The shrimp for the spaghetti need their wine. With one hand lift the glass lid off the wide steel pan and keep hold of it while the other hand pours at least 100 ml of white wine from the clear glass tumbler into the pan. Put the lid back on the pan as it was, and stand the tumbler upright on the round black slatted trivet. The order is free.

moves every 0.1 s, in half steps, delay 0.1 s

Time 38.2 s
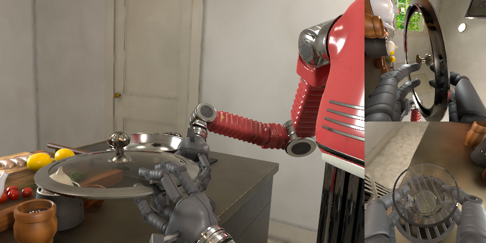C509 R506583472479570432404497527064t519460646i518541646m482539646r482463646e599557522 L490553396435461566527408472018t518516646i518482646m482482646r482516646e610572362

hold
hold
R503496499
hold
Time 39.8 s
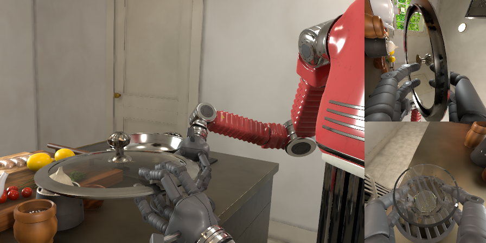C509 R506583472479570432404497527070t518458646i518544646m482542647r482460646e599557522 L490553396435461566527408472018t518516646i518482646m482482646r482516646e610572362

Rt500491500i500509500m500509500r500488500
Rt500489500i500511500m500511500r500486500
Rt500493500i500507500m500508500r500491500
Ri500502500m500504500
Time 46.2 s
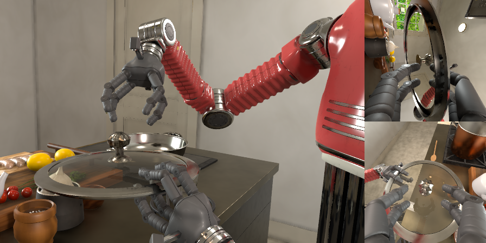C509 R476528425483573434403500524067t518458646i518542647m482542646r482458646e530534511 L490554396435461566527408472018t518516646i518482646m482482646r482516646e610572362

Li501533484m501532484r501467481
Li501533484m501532484r501467481
Li501533484m501532484r501467481
Li501533484m501532484r501467481
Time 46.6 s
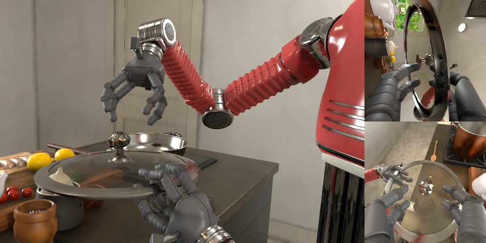C509 R476528425483573434403500524067t518458646i518542647m482542646r482458646e530534511 L490554396435461566527408472018t518516646i518482646m482482646r482516646e610572362

Li501533484m501532484r501467481
Li501533484m501532484r501467481
R502500497t500503500i500497500m500497500r500503500 Li501533484m501532484r501467481
R501508491499500497500t500505500i500495500m500495500r500505500 Li501533484m501532484r501467481
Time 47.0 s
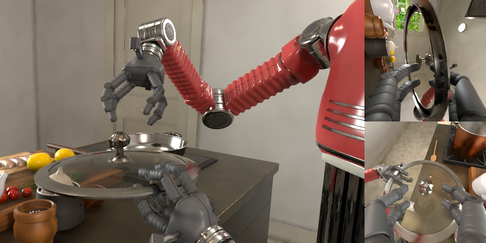C509 R476528424483573434403500524067t518459646i518542647m482541646r482459646e530534511 L490553396435461566527408472018t518516646i518482646m482482646r482516646e610572362

R496520483t500505500 Li501533484m501532484r501467481
R493532474498502496500t500504500i500495500m500495500r500505500 Li501533484m501532484r501467481
R493538467496502495500t500506499i500492499m500492499r500508499 Li501533484m501532484r501467481
R494536468498502496500t500501500i500499500m500499500r500501500 Li501533484m501532484r501467481
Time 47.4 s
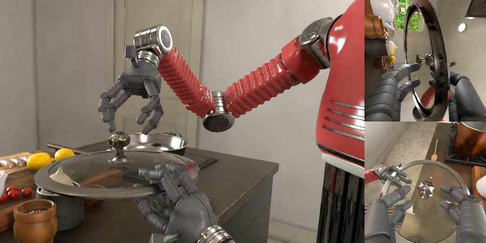C509 R474534419485573433403503525054t518465646i518535646m482535646r482465646e530537508 L490554396435462566527408472018t518516646i518482646m482482646r482516646e610572362

R495532471499500497500t500503500i500498500m500498500r500502500 Li501533484m501532484r501467481
R496524476t500505501i500496501m500496501r500504501 Li501533484m501532484r501467481
R497516482t500509500i500492500m500492500r500508500 Li501533484m501532484r501467481
R500510488t500510500i500489500m500489500r500511500 Li501533484m501532484r501467481
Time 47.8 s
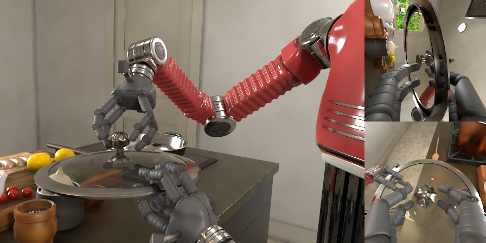C509 R473540414486573433403505525044t518471647i518531647m482530647r482470647e530539504 L490554396435462566527408472018t518516646i518482646m482482646r482516646e610572362

R502504494t500511500i500488500m500488500r500512500 Li501533484m501532484r501467481
Rt500511500i500488500m500488500r500512500 Li501533484m501532484r501467481
Rt500505499i500493498m500493498r500507498 Li501533484m501532484r501467481
Rt500510496i500485494m500486494r500514494 Li501533484m501533484r501467481
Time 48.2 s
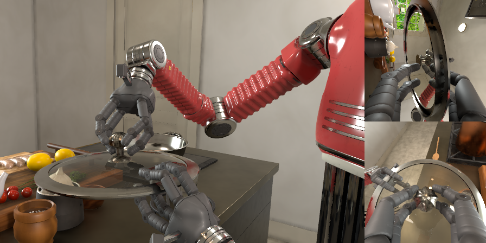C509 R473541413486573433403505525023t518481647i518520647m482517646r482483646e530540503 L490554396435462566527408472018t518516646i518482646m482482646r482516646e610572362

Rt500515492i500476488m500479489r500521489 Li501533484m501533484r501467481
Rt500518492i500475488m500479490r500521490 Li501533484m501533484r501467481
Rt500517492i500475488m500481491r500519491 Li501533483m501533484r501467481
Ri500477489 Lt499474485i501533483m501533484r501467481
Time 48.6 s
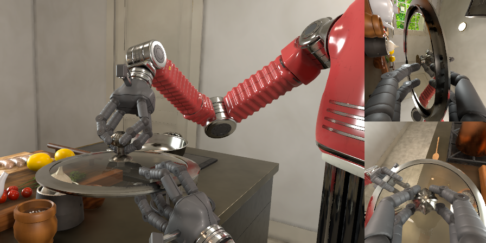C509 R473542413486573433403505525014t519485645i518515644m482511643r482489642e530540503 L490553397436462566527408472018t518516646i518482646m482482646r482516646e610572362

Rm500481491 Li501533483m501533484r501467481
Rr500519491 Li501533483m501533484r501467481
Li501533483m501533484r501467481
Li501533484m501533485r501467482
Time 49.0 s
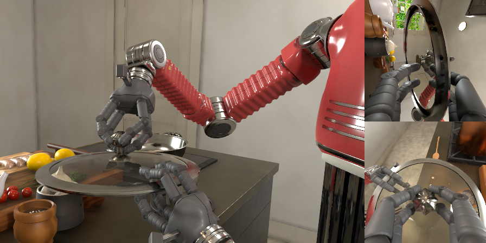C509 R473542413487573433403505525013t519485644i518514644m482511642r482489642e530540503 L490553397436462567527408473018t518516646i518482646m482482646r482516646e610572362

Li501533484m501533485r501467482
Li501533483m501533484r501467481
Li501533483m501533484r501467481
Li501533483m501533484r501468481
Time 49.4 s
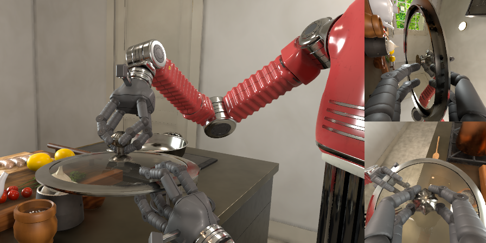C509 R473542413487573433403505525012t519485644i518513644m482511642r482489642e530540503 L490553397436462567527408473018t518516646i518482646m482482646r482516646e610572362

hold
Ri500482490m500480490r500519490
Ri500484491
hold
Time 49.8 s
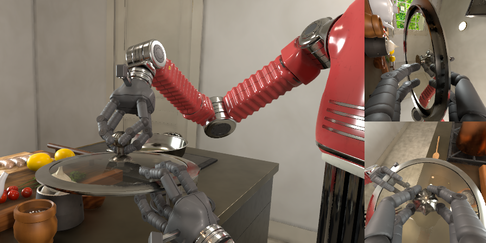C509 R473542413487573433403505525009t519486644i518511644m482512642r482489642e530540503 L490553397436462567527408473018t518516646i518482646m482482646r482516646e610572362

hold
hold
hold
hold
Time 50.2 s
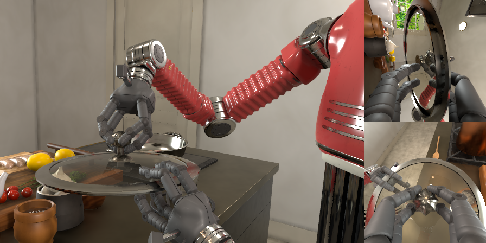C509 R473542413487573433403505525009t519486644i518511644m482512642r482489642e530540503 L490553397436462567527408473018t518516646i518482646m482482646r482516646e610572362

hold
hold
hold
hold
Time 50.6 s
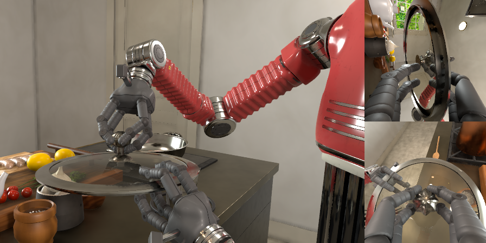C509 R473542413487573433403505525009t519486644i518511644m482512642r482489642e530540503 L490553397436462567527408473018t518517646i518482646m482482646r482516646e610572362

Rt499511495i501487494m501484493r501516493
Rt500504499i500495498m500494498r500506498
Rt500499500i500501500m500500501r500500501
Rm500501500r500499500
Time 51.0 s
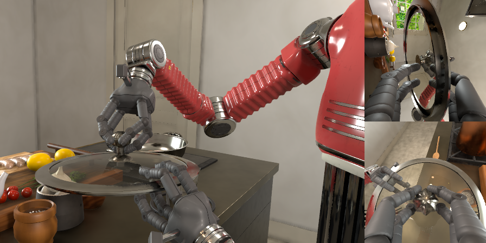C509 R473542413487573433403505525011t519485645i518512645m482513643r482489643e530540503 L490553397436462567527408473018t518516646i518482646m482482646r482516646e610572362

hold
Rt500500499i500499498r500500499
Rt500498500i500501499m500502500r500498500
Rt500497500i500502499m500503500r500497500
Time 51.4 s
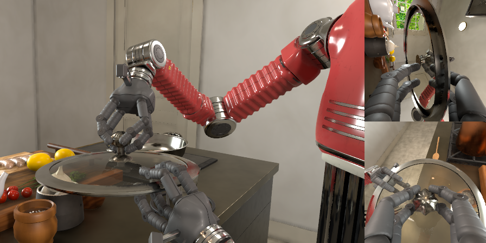C509 R472542413486573433403505525016t519483644i518515645m482514643r482486643e530540503 L490553397436462566527408472018t518516646i518482646m482482646r482516646e610572362

Rt500497500i500502499m500504500r500497500
Rm500501500
Rt500499499r500500499
R503494502i500498499r500501500
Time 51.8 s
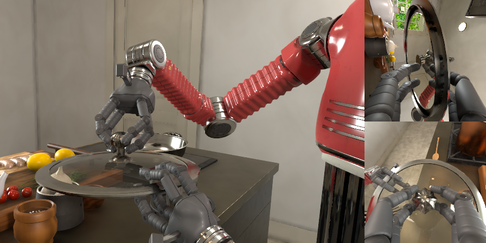C509 R472541413486573433403505525023t519480644i518518645m482517643r482484643e530540503 L490554396436462566527408472018t518516646i518482646m482482646r482516646e610572362

R504488505t499495502i500504502m500506504r500494504
Rm500503504r500497505
Rm500501503r500498503
Rt500498501m500497501r500503501
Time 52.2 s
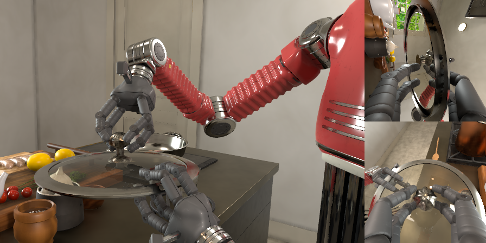C509 R473540414486573433403505525031t518475646i518522646m482520647r482480647e530539504 L490554396435462566527408472018t518516646i518482646m482482646r482516646e610572362

R503496499m500495500r500505500
Rm500495500r500505500
Rm500495500r500505500
Rm500495500r500505500
